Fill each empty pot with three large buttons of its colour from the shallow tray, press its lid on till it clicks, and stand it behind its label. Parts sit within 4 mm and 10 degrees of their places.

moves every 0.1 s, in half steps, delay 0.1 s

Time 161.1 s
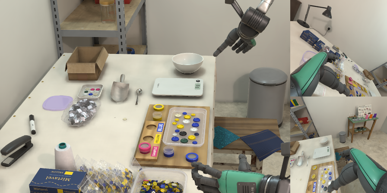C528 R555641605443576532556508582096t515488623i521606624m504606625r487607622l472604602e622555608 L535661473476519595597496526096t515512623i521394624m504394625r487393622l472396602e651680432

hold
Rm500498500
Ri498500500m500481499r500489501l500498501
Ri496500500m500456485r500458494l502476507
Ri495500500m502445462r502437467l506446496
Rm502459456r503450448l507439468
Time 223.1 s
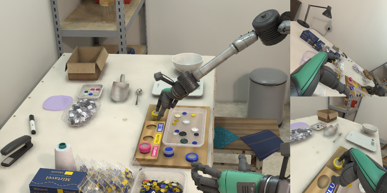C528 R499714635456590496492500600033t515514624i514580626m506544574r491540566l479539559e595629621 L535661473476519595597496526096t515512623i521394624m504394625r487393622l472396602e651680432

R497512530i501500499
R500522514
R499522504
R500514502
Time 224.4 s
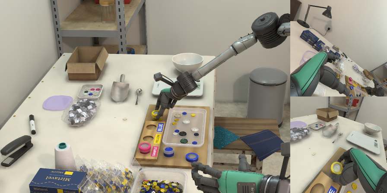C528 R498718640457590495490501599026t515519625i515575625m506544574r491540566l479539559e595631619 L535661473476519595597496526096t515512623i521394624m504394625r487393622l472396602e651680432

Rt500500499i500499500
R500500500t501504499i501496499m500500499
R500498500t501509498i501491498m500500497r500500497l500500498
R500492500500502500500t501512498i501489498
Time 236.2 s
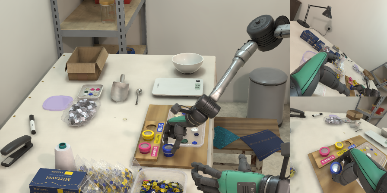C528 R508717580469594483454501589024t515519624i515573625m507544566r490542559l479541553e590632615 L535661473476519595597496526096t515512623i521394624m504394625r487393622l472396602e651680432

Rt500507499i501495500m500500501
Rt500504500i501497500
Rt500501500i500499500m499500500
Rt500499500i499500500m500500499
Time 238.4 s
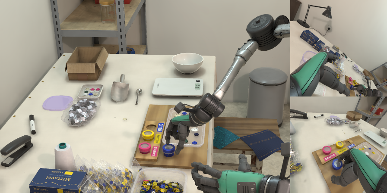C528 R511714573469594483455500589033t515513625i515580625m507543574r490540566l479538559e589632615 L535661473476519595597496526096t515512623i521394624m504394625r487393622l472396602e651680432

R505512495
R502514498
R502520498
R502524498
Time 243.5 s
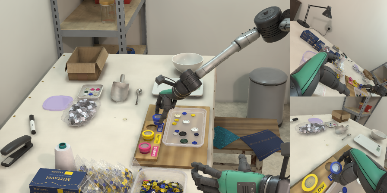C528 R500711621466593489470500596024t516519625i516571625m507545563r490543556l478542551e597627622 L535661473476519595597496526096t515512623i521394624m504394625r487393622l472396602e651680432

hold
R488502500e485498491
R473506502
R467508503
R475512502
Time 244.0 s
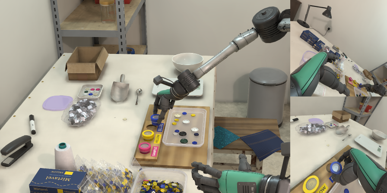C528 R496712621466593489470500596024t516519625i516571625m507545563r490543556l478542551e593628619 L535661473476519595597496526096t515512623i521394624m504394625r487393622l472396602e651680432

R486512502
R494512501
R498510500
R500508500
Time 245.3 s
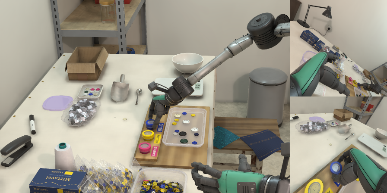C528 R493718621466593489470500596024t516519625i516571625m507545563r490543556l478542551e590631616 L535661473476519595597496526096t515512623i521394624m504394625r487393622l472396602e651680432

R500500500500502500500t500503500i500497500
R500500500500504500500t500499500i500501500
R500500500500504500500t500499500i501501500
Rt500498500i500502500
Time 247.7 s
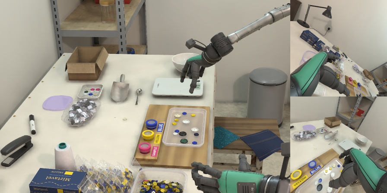C528 R526682625466594490470500596055t515499625i515594626m507544574r490540566l479539560e627613634 L535661473476519595597496526096t515512623i521394624m504394625r487393622l472396602e651680432

hold
hold
hold
hold
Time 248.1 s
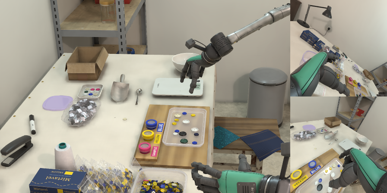C528 R526682626466594490470500596055t515499625i515594626m507544574r490540566l479539560e627613634 L535661473476519595597496526096t515512623i521394624m504394625r487393622l472396602e651680432

hold
hold
hold
hold
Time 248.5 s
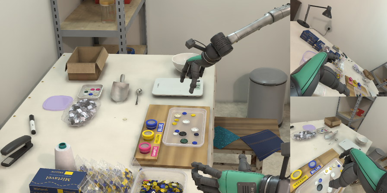C528 R526682626466594490471500596055t515499625i515594626m507544574r490540566l479539560e627613634 L535661473476519595597496526096t515512623i521394624m504394625r487393622l472396602e651680432

done
